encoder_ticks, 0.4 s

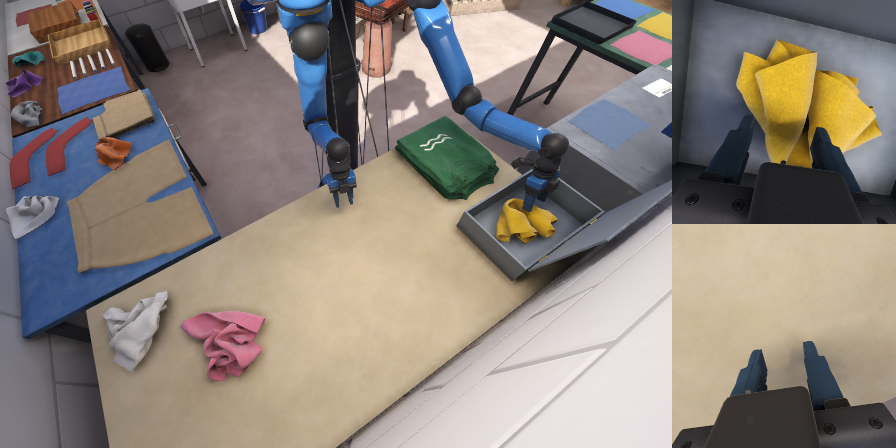R joints 14 -18 137 -1 -107 4, 335 -285 883, 20 -7 -98, -33 -94 0, 41. L joints 3 42 59 1 -85 -3, 730 247 899, 28 0 -96, 0 -100 0, 62. Torso joints 671. Base. Camera 894 -619 1792, -46 24 -85, 54 84 -6
2213,1842,3609,2037,828,2097,41,2082,2525,2719,2056,1085,2016,62,671,0,0,2048

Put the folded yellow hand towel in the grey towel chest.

2213,1842,3609,2037,828,2097,41,2083,2543,2620,2058,1183,2013,62,671,0,0,2048
